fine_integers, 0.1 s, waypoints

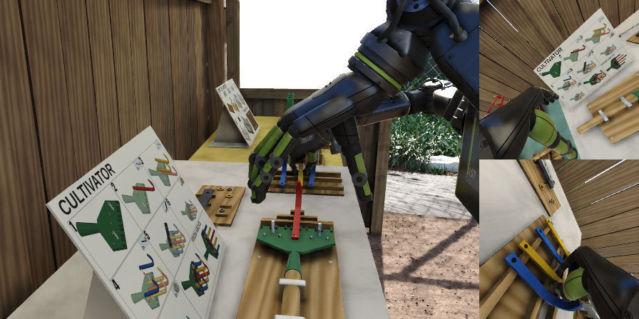R 433 -491 33, 4 -42 -90, 100 2 4, 1, tips 15 34 124, 16 57 125, 6 44 65, -10 41 58, -21 41 53. L 402 327 273, 0 0 -100, -100 0 0, 96, tips 15 12 123, 21 -106 124, 4 -106 125, -13 -107 122, -28 -104 102. Base. Camera 406 814 451, 16 -95 -28, -99 -16 -1
43300,-49088,3266,19515,19736,-3951,146,1501,3423,12376,1579,5729,12500,646,4410,6498,-974,4115,5787,-2149,4051,5255,40229,32706,27285,22220,-22198,-36,9600,1505,1198,12309,2109,-10566,12423,400,-10620,12530,-1253,-10689,12155,-2814,-10438,10222,0,0,0

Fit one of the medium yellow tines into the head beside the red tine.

43323,-48963,4603,19496,19686,-3925,74,1798,5759,11468,2041,3543,11550,638,4400,6470,-981,4136,5750,-2133,4100,5148,40232,32777,27264,22225,-22192,-16,9600,1505,1196,12310,2109,-10566,12424,400,-10620,12530,-1253,-10689,12155,-2814,-10438,10222,-10,63,-6
